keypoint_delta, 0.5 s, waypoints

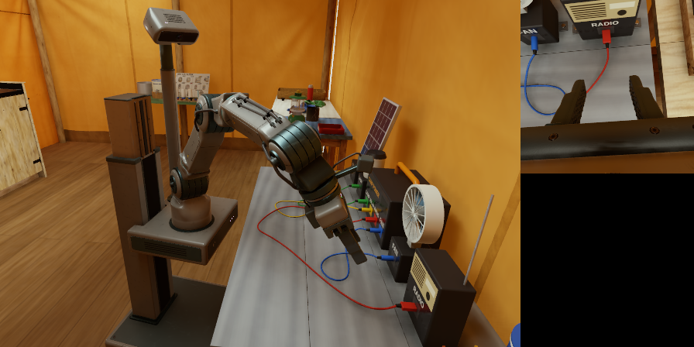R 184 340 491, 55 83 -4, -10 1 -100, 50. Base. Camera 511, 1 37 93, 100 -2 0

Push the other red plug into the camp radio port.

done
